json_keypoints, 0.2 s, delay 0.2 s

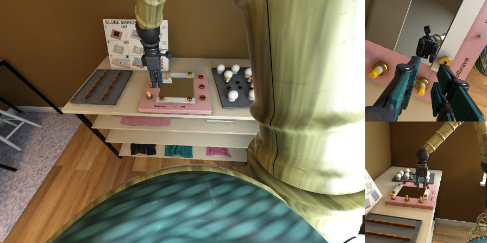R 694 -86 122, 1 1 -100, -97 25 -1, 28. Base. Head -19 52. Camera 120 -24 521, 58 -20 -79, -33 -95 0
{"arm": {"points": [692.7, -87.1, 242.2, 717.3, -92.5, 122.4, 671.0, -80.4, 121.9]}, "base": [0.0, 0.0, 0.000], "head": [-0.333, 0.913]}

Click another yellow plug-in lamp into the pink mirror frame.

{"arm": {"points": [677.3, -189.9, 240.4, 701.2, -195.5, 120.5, 654.9, -183.3, 120.3]}, "base": [0.0, 0.0, 0.001], "head": [-0.332, 0.913]}
